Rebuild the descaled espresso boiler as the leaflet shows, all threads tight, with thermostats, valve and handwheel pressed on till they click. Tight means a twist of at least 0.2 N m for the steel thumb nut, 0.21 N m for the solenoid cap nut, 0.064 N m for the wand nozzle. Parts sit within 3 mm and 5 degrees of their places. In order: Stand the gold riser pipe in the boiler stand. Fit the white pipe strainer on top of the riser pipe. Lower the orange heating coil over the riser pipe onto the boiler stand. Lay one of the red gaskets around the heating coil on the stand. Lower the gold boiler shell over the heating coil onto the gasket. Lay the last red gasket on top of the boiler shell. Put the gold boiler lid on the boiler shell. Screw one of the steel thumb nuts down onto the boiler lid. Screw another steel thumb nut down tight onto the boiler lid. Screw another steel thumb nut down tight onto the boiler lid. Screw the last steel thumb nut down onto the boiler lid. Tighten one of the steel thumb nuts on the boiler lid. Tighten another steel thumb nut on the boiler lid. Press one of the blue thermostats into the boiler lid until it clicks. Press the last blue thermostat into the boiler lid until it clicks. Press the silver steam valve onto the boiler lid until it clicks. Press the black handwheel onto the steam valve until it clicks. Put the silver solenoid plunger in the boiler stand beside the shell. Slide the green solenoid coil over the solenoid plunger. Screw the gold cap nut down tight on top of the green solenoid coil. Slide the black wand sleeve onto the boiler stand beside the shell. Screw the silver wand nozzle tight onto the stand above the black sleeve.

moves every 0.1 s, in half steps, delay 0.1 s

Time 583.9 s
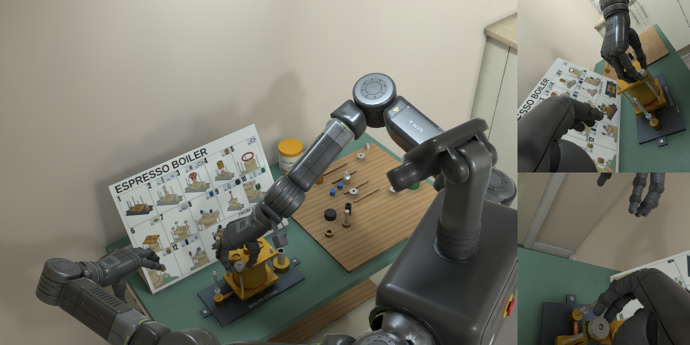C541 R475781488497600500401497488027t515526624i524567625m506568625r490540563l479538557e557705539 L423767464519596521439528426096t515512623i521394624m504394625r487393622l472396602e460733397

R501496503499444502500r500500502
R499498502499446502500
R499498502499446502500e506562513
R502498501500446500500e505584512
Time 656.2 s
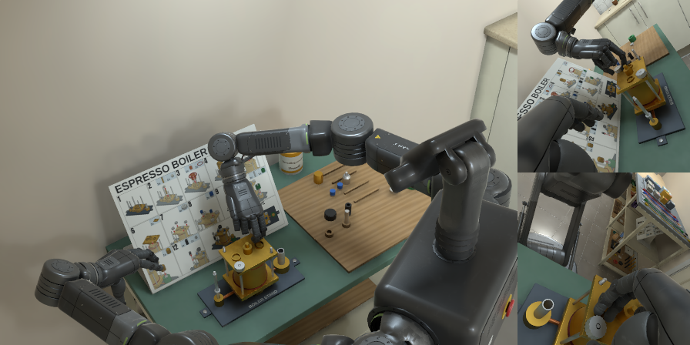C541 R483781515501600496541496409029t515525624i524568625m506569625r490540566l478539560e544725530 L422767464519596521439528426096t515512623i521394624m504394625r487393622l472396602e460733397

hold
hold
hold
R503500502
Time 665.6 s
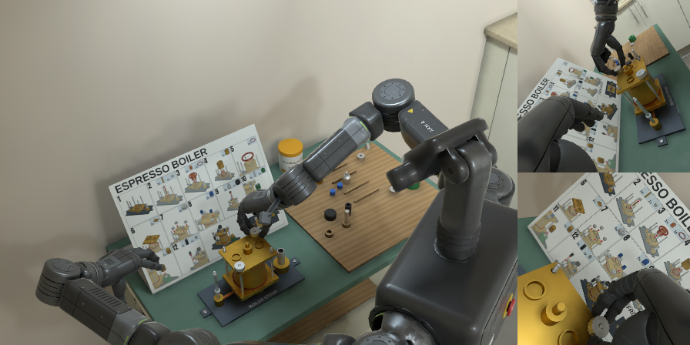C541 R484781515498600502411497546023t515529624i525567626m506566625r490543556l478542551e569714546 L423768464519596521439528426096t515512623i521394624m504394625r487393622l472396602e460733397

R502496501499410502500i499501500r500498507l501498506e538472510
R502496501499424502500m500500501l500500504
R500498500499436502500m500499500r500500503l500500502
R497494501499444502500r500500502l500500502
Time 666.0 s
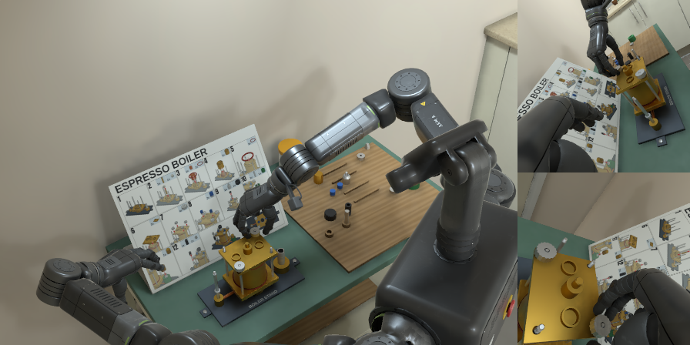C541 R484782515497600500401497489029t515525624i524568626m506569626r490541563l478540557e578710549 L423768464519596521439528426096t515512623i521394624m504394625r487393622l472396602e459734397

R499496502499462502500r500500502
hold
Rr500500502l501500501
hold
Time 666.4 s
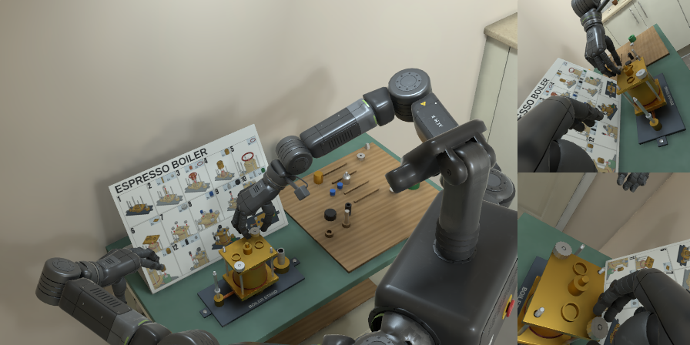C541 R484781515496600498406496467029t515525624i524568626m506569625r490541566l479540559e578710549 L423767464519596521439528426096t515512623i521394624m504394625r487393622l472396602e459734397

hold
Rl500499501
Rt500501500i500497500m500498500
R503500499t500507500i500494500m500495500
R501500498t500509500i500494500
R501500498500502500500t500503500i500494500m500495500e497492498
R501500498500504500500t500503499i499496499m500497499
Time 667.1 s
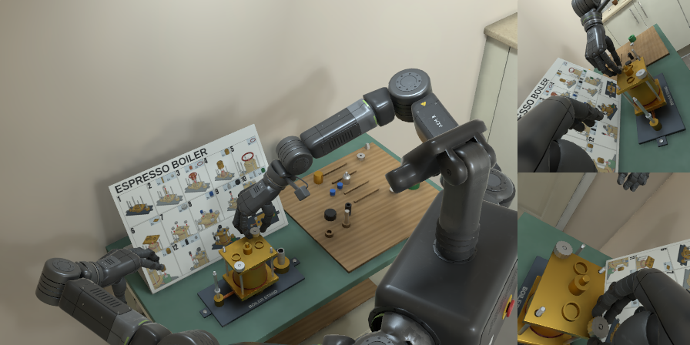C541 R484781515497600498406496467020t515530624i524564626m506565625r490541566l479539560e578710549 L423767464519596521439528426096t515512623i521394624m504394625r487393622l472396602e459734397

R501500498500508500500t502522492i498488496m500490496r500500498l500501498
R503500499501514498500t505538482i496481492m499482491r500500497l501500497
R503498499501530498500t507543476i496478490m499480489l501501497e502504501
R503498499501546498500t507543476i496476489m499478489r500500497l501501497e501530503
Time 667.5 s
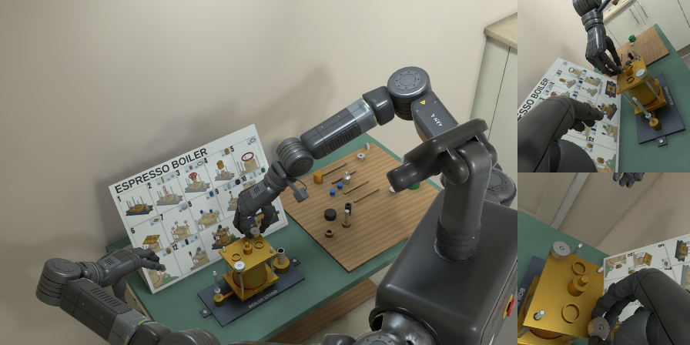C541 R484782515497600499404497473016t515532623i524561625m506563625r490541565l479539558e578708549 L423767464519596521439528426096t515512623i521394624m504394625r487393622l472396602e460733397

R501498498502550501500t507541478m499479490r500500497
R501498503501532503500t507536481i498479491m500482491l500500498e497524501
Rm502483492r500500497l500500498
R502498504t505535484i500481493m497483492l500500498
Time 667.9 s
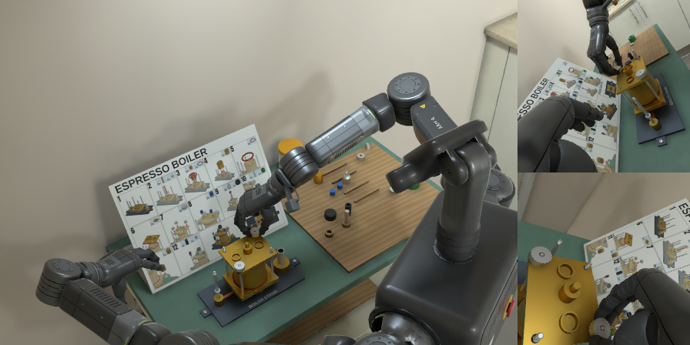C541 R484782515497600500400497500016t514532624i521561625m508563625r490541561l479540555e578713550 L423767464519596521439528426096t515512623i521394624m504394625r487393622l472396602e459733397

Rt504531487i497484494m499485493r500500497l500501498
R500498500500502500500t503526489i497486495m500487494r500501497l500501498
R500498500500514500500t502524491i497486495m501490495
R501498498500528500500t502523492i498487496m500491496l500501499
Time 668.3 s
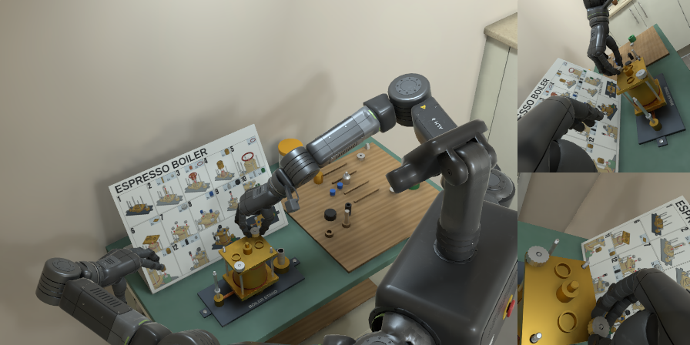C541 R484782515496600500400496502015t515532624i524562626m505562625r490541558l479541552e578714550 L423767464519596521439528426096t515512623i521394624m504394625r487393622l472396602e459734397

R501498498500524500500t502522492r499501499
R502498501500512500500
R502498501
Rt505523491m500489495r500501499
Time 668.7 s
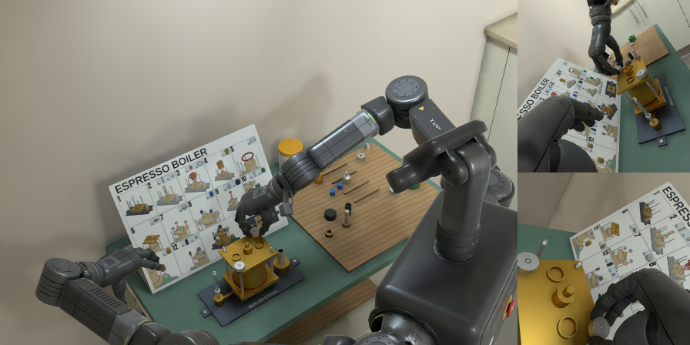C541 R484781515496600500401496516015t513532624i525561626m505562625r490542556l478542551e577715549 L423767464519596521439528426096t515512623i521394624m504394625r487393622l472396602e459734397

Rt506524491i497488495
R502498501500506500500
R502498501500520500500t506525490i497487495
R502498501500528500500t506527489i496486495m500488495
R502498501502520501500t506528488i496485494m500487494
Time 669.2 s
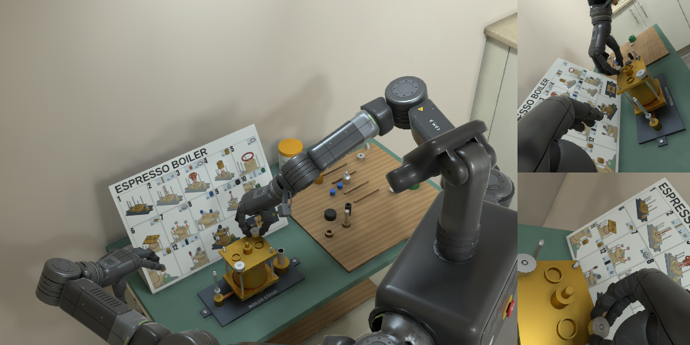C541 R484782515496600500403496522015t513532624i525561625m506562625r490543556l478542551e576715549 L423767464519596521439528426096t515512623i521394624m504394625r487393622l472396602e459734397

hold
Rt507528488
Rt508528488
R502498501501502498500
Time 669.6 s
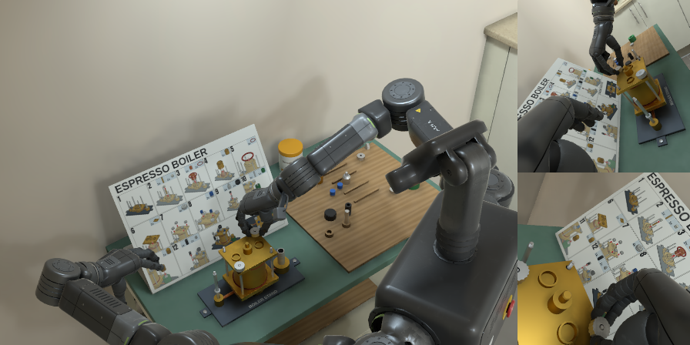C541 R484782515496600501405496530015t512532623i524561625m506562625r490543556l478542551e575716549 L423767464519596521439528426096t515512623i521394624m504394625r487393622l472396602e459734397

R502498501501520498500
R502498501500540500500t508527489
R502498501500538500500
hold
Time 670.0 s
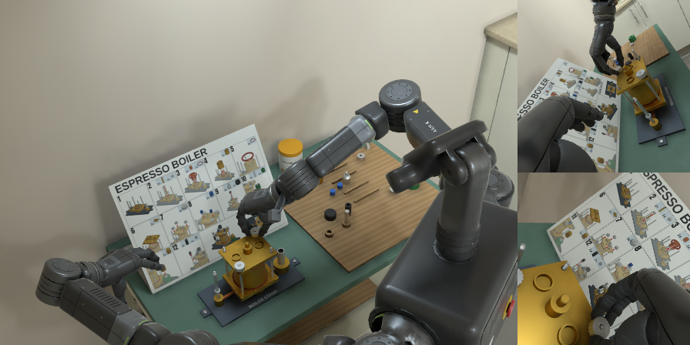C541 R484782515497600501410496543015t513532624i524561625m506562625r490543556l478542551e572717548 L423767464519596521439528426096t515512623i521394624m504394625r487393622l472396602e459734397

hold
Rt508526490i497486495m500488495
hold
R502498501500510500500
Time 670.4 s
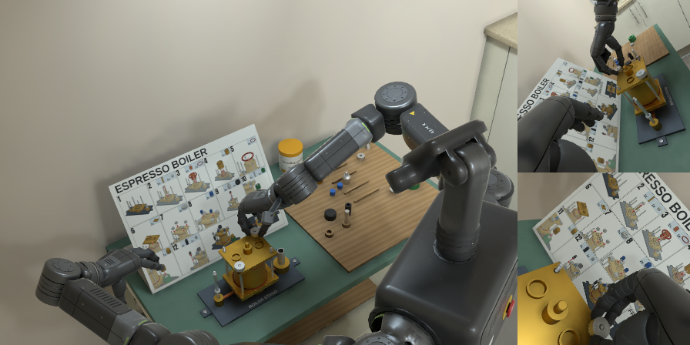C541 R484782515497600502413496550015t513532624i524561625m506562625r490543556l478542551e570717547 L423767464519596521439528426096t515512623i521394624m504394625r487393622l472396602e459734397

R502498501500532500500e471500486
R503498499500542500500t509525490
R503498499500528500500m499489495
Rt509524491
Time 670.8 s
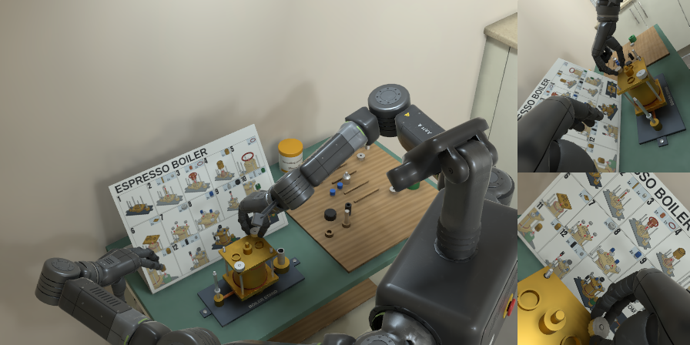C541 R484781515497600502425496566015t513532624i525561625m506563625r490543556l478542551e566717545 L422767464519596521439528426096t515512623i521394624m504394625r487393622l472396602e460732397

hold
hold
R502498501500526500500
R502498501501546498500t510525490
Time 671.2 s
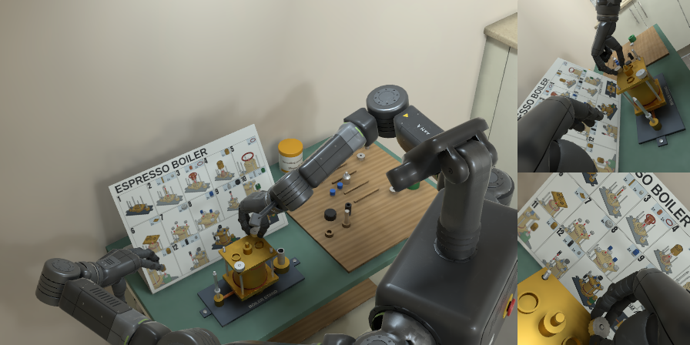C541 R484781515497600502427496568015t513532624i525561625m506562625r490543556l478542551e566717545 L423767464519596521439528426096t515512623i521394624m504394625r487393622l472396602e460733397

R503498499501538498500e466500483
hold
hold
hold
